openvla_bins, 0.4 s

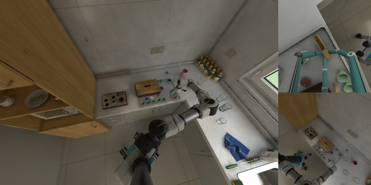R 431 46 1178, 0 51 86, -74 58 -34, 23, tips 0 -16 199, 18 10 198, -14 9 199. Base. Head -46 59. Camera 1074, -1 -51 -86

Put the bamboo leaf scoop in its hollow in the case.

97 102 85 128 100 82 12 128 128 128 128 128 128 128 128 128 128 128 128 128 128
